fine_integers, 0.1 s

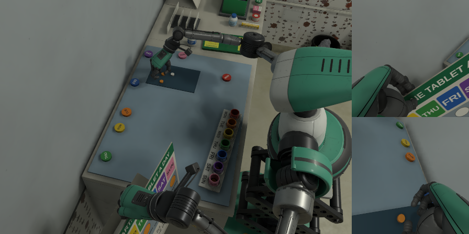R 649 -297 50, 0 0 -100, 62 78 0, 16, tips 17 25 106, 18 69 107, 6 43 74, -10 40 66, -22 39 59. L 494 461 365, 14 -2 -99, -97 20 -14, 0, tips 14 -39 124, 23 -53 125, 5 -53 124, -10 -43 56, -22 -42 51. Base. Camera 335 755 1172, 13 -59 -79, -97 -25 2
64926,-29668,5003,-10344,-29611,-23,1586,1675,2517,10642,1752,6863,10749,630,4342,7438,-988,4027,6604,-2167,3946,5935,49444,46084,36475,-19246,23607,-1625,0,1425,-3877,12376,2276,-5278,12498,531,-5259,12447,-1002,-4267,5597,-2167,-4193,5098,0,0,0

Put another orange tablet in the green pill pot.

64853,-29654,3960,-10333,-29628,-19,1573,1668,2522,10642,1751,6867,10744,632,4343,7448,-992,4037,6542,-2178,3959,5884,49440,46056,36578,-19240,23602,-1629,0,1438,-4981,11969,2229,-4712,12231,509,-4572,12060,-1039,-4218,5579,-2124,-4193,5085,-2,-1,-1
